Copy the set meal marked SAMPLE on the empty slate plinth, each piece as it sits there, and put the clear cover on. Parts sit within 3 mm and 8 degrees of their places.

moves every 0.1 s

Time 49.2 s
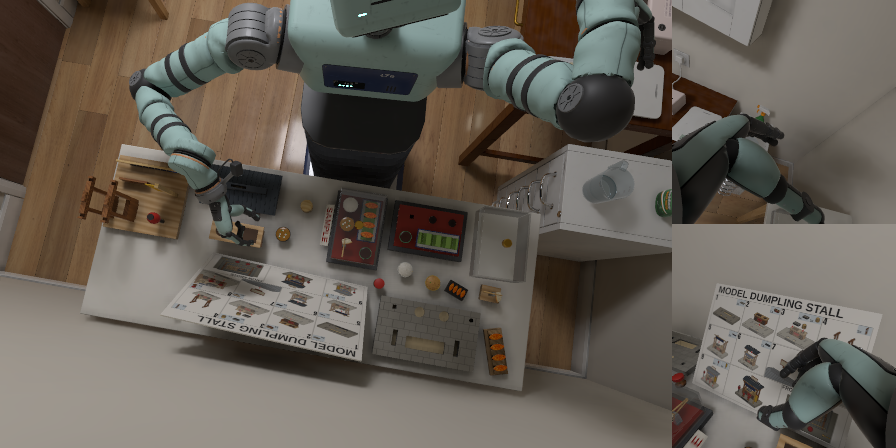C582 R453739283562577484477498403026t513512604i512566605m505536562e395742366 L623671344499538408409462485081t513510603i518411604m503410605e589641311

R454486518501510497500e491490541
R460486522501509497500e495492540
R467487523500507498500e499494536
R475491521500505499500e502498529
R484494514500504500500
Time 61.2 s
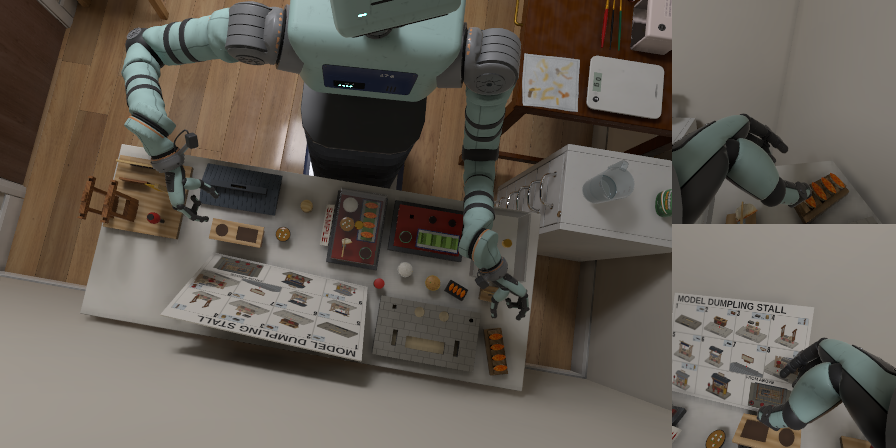C582 R433733294562575476464500407026t513512604i512566605m505536562e393738388 L603766233497558418400503506028t513489604i513433605m505463563e595775337

L505526480511487503500e480492471
L501523484510490502500e486491474
L499518488509492501500e488492479
L499513492507494501500
L499507496504497501500
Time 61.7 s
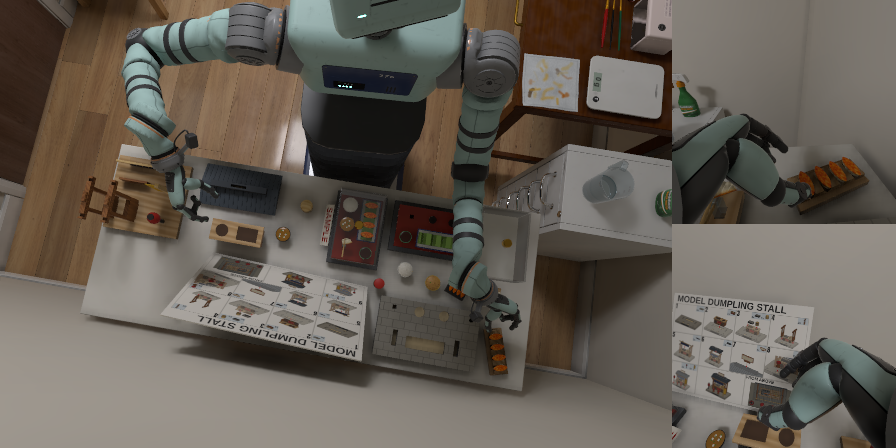C582 R433733294562574476464500407026t513512604i512566605m505536562e393738388 L603777226507570429400500490028t513489604i513433605m505463563e587771325

hold
hold
hold
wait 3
L502498501
hold
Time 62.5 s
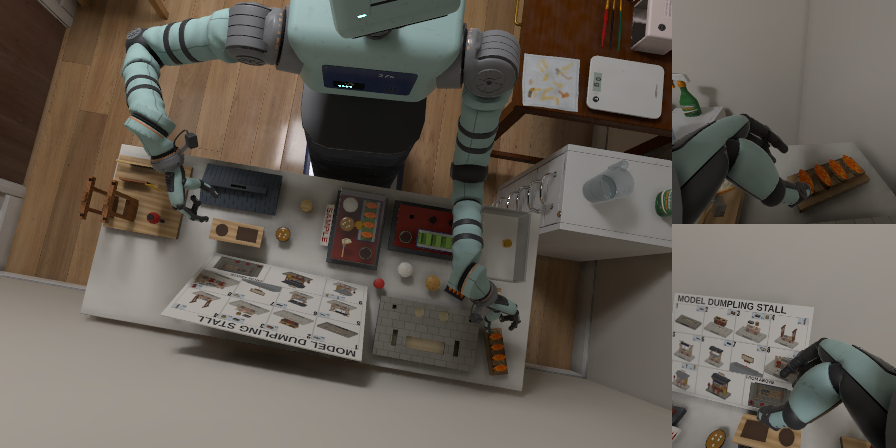C582 R433733294562574476464500407026t513512604i512566605m505536562e393738388 L603777226507571430401500490028t513489604i513433605m505463563e586771324

hold
hold
L502506497
L503514493
L503517491
L502516491
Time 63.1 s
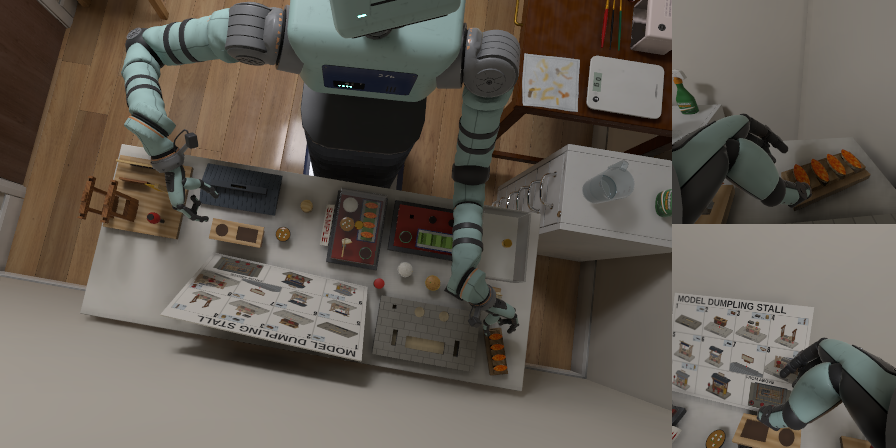C582 R433733294562574476464500407026t513512604i512566605m505536562e393738388 L603782223507571430401500490028t513489604i513433605m505463563e587770323

L502513493
L502508496
L501503499
hold
hold
Lt500496500i500502500
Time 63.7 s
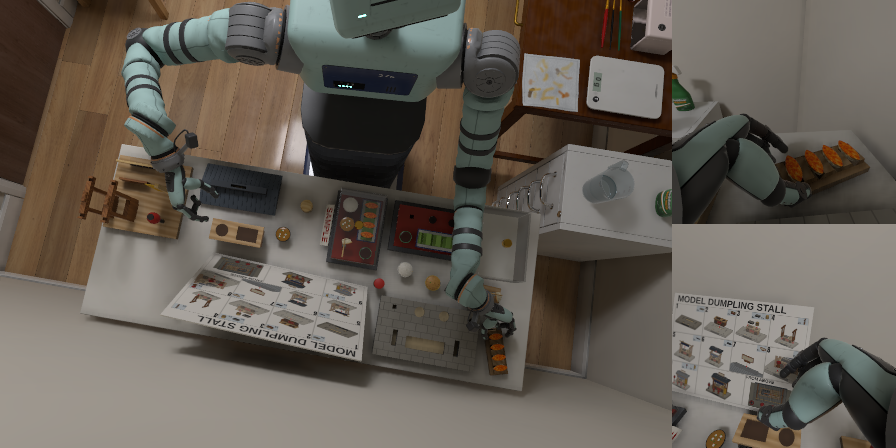C582 R433733294562574476464500407026t513512604i512566605m505536562e393738388 L604787220507571430401500490028t513489604i513433605m505463563e587769322

Lt500494500i500504500
Li500505500
Lt500496500i500505500
Lt500496500i500504500
Lt500499500i500501500
L501498501m500500499
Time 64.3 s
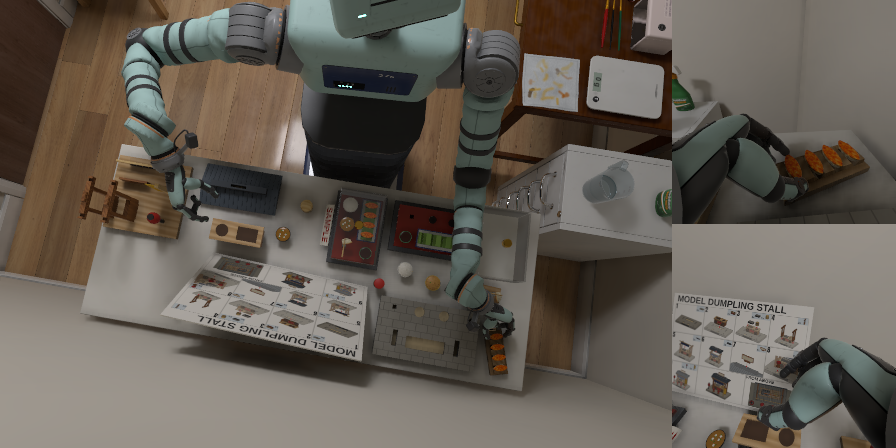C582 R433733294562574476464500407026t513512604i512566605m505536562e393738388 L604787220507571430401500490020t513483605i513438605m505463563e587769322

L501492501500501500500
L500484502500503500500m500500498
L496478508500509500500e510503509
L492477515500514500500e515506517
L489482520499516500500e515509522
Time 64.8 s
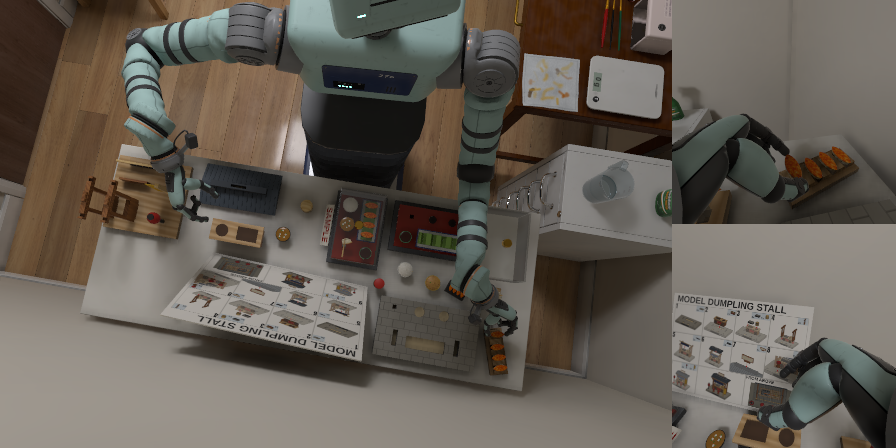C582 R433733294562574476464500407026t513512604i512566605m505536562e393738388 L602779223498571429400500503021t513483605i513438605m505463561e591771325

L486488523500518500500e516509525
L486492523500518500500e518507525
L487495521500518501500
L487498521500519501500
L487498521500519500500
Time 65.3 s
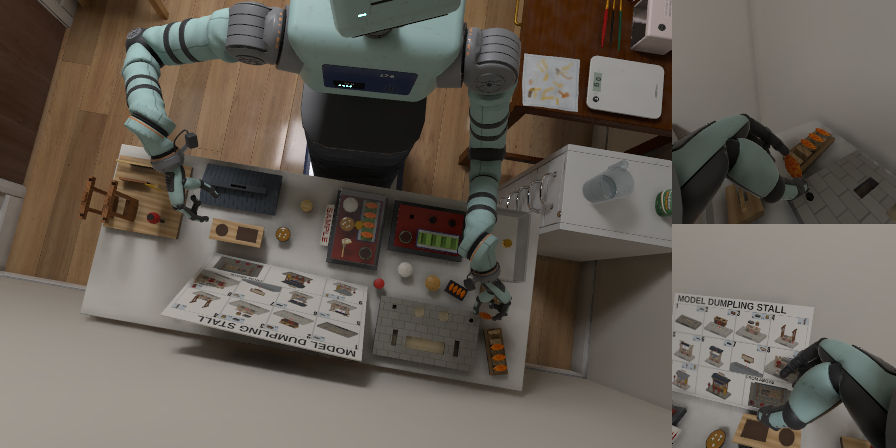C582 R433733294562574476464500407026t513512604i512566605m505536562e393738388 L593775235475571434407500536021t513483604i513438605m505463561e601775339

L488498520500518500500
L488499519500518501500e527495519
L488500519500519501500
L488500519500519501500
L488499519500519500500
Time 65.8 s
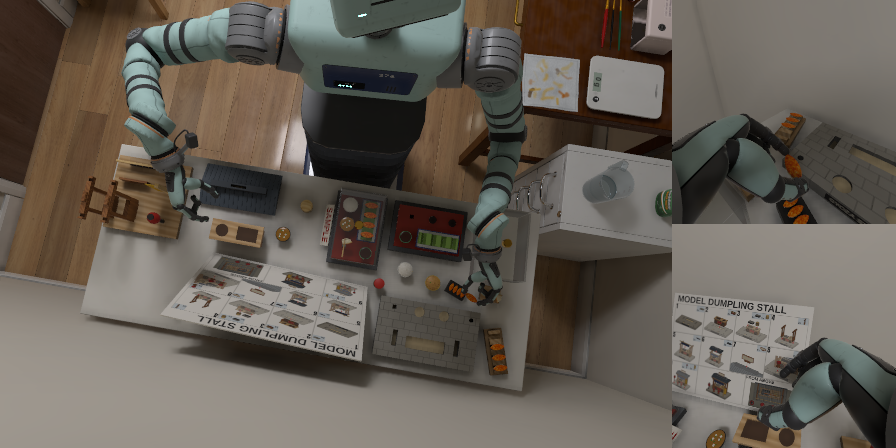C582 R433733294562574476464500407026t513512604i512566605m505536562e393738388 L585775246454571446424501565021t513483604i513438605m505463561e614772350

L488499519500519500500
L488499519501518501500
L488499518501518501500
L488499518500519501500
L488499519500519501500
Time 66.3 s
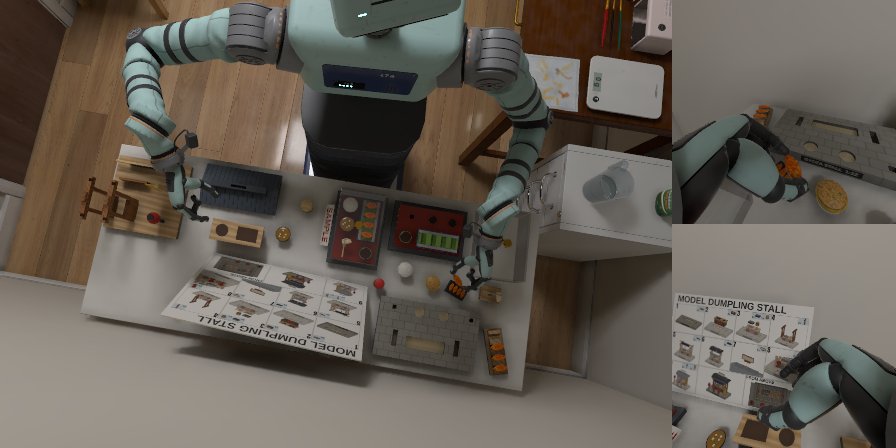C582 R433733294562574476464500407026t513512604i512566605m505536562e393738388 L578775256439571465451501587021t513483604i513438605m505463561e627764356

L488499519500518500500
L487499519500518500500
L486499520501519501500
L486499520501519501500e522474496
L485500521500518500500e519475495
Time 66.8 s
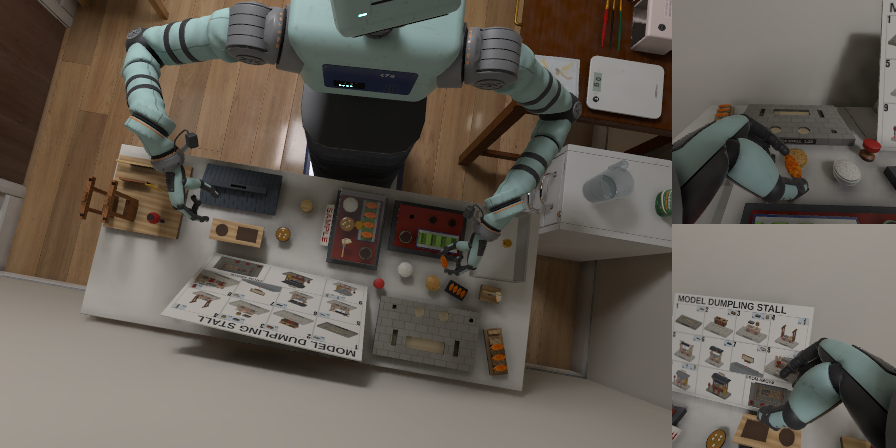C582 R433733294562574476464500407026t513512604i512566605m505536562e393738388 L570775268430571488483500599021t513483604i513438605m505463561e638753357

L484501523500518500500e516478495
L483502524501518501500e512482494
L483504523501517501500e509486493
L487506518500513500500e505491494
L492508511500508500500
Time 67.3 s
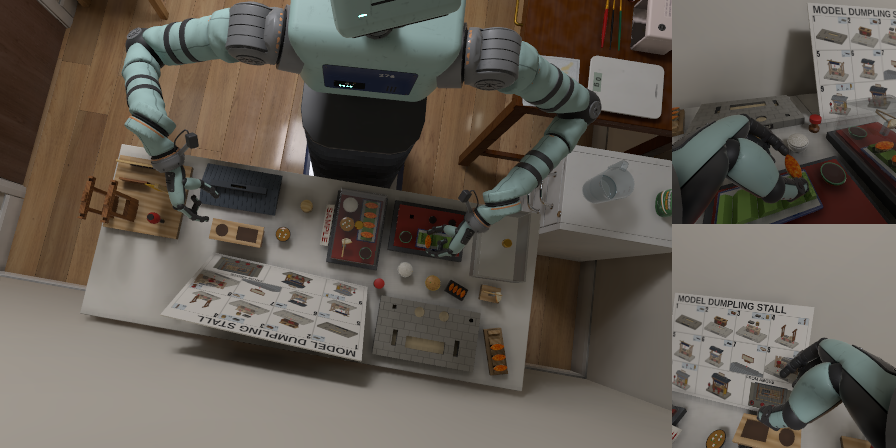C582 R433733294562574476464500407026t513512604i512566605m505536562e393738388 L561778280430571509513500599021t513483605i513438605m505463561e644745354

L497505506
hold
L500499501500501500500
hold
hold
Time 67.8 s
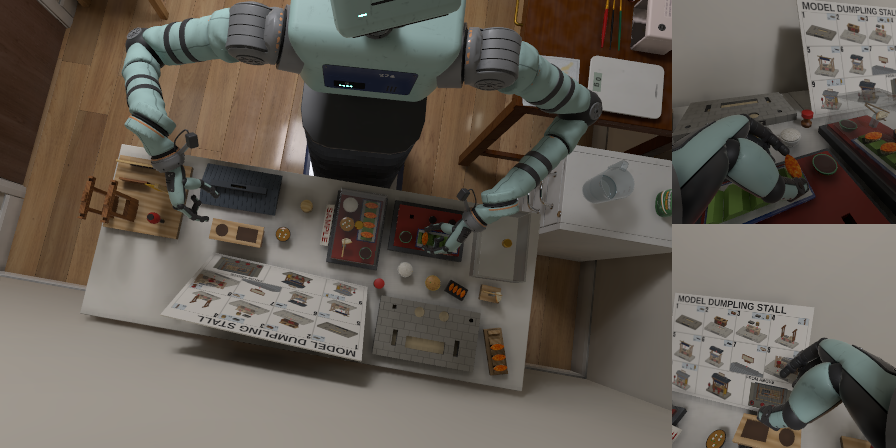C582 R433733294562575476464500407026t513512604i512566605m505536562e393738388 L560780281430571512517500599021t513483604i513438605m505463561e644745354

L501500502500500501500
L501501503
L500501502
L500501501
L500502501
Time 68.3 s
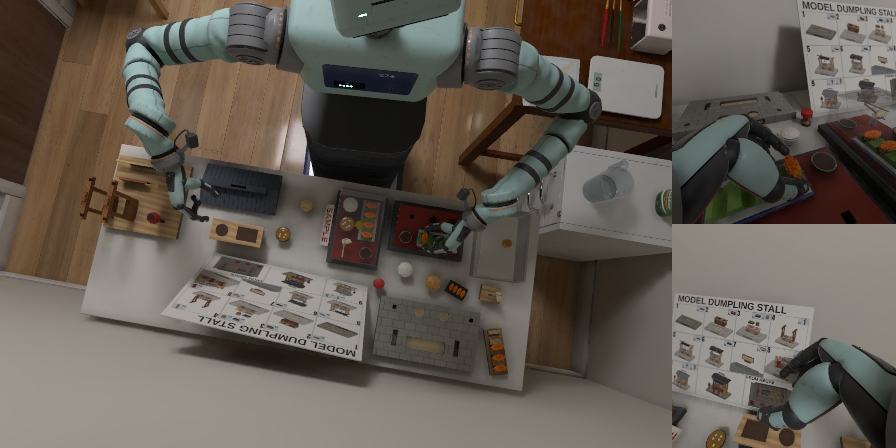C582 R433733294562574476464500407026t513512604i512566605m505536562e393738388 L560781282430570512517500599021t513483604i513438605m505463561e644745354

L500502501
L500501501
L501501501
hold
L500499501
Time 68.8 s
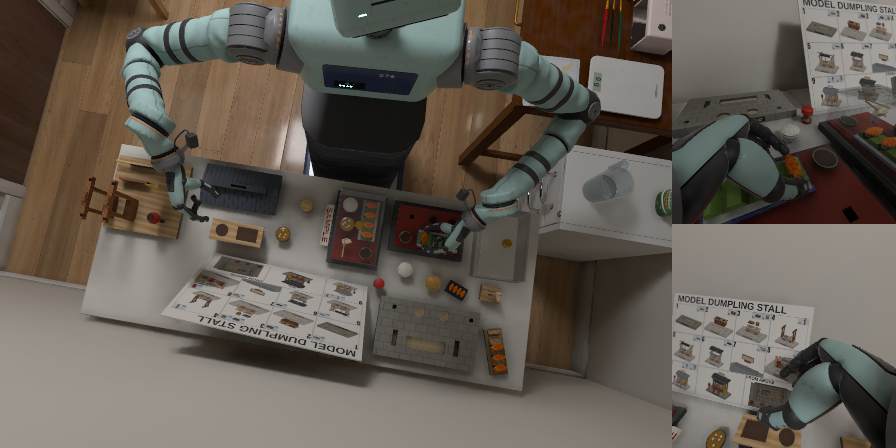C582 R433733294562574476464500407026t513512604i512566605m505536562e393738388 L560782282430570512517500599021t513483605i513438605m505463561e644746355

hold
hold
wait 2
Lt500501500i500499500
Lt500502500i500498500
Lt500503500i500497500
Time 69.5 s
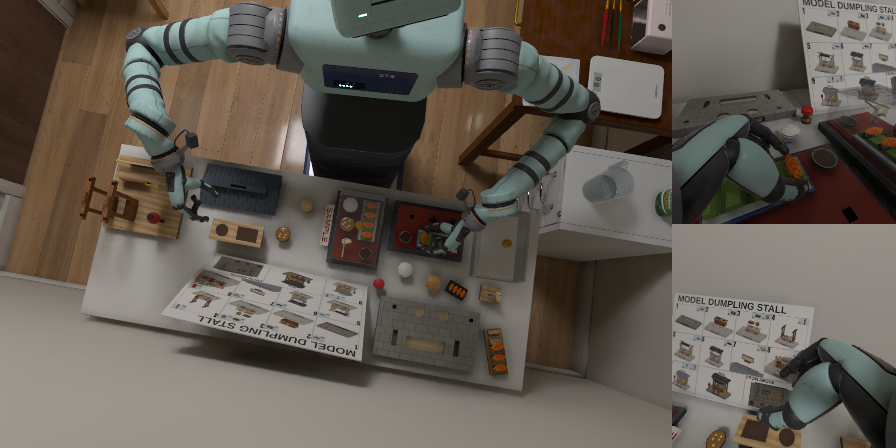C582 R433733294562574476464500407026t513512604i512566605m505536562e393738388 L560782282430570512517500599022t513484604i513436605m505463561e644746355

Lt500503500
Lm500500501
hold
L501497500t500501500
L505490499500499501500m500500501
L511483498500496501500
